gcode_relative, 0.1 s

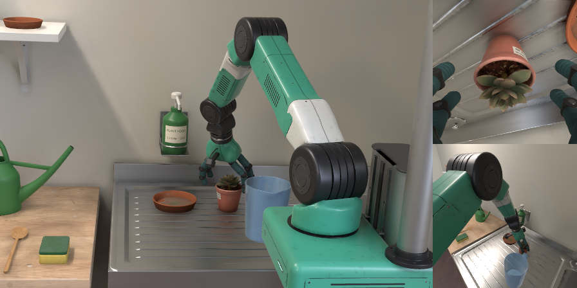R 161 -612 90, -19 -32 -93, 86 -52 0, 105, tips 19 -60 146, 18 61 146, -18 60 147, -18 -61 147. Camera 450 1277 752, -13 -95 -28, -99 12 5

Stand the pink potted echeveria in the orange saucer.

G91 G1 X-2.4 Y-2.8 Z-8.9 A0.0 B0.0 C0.0 S105.0
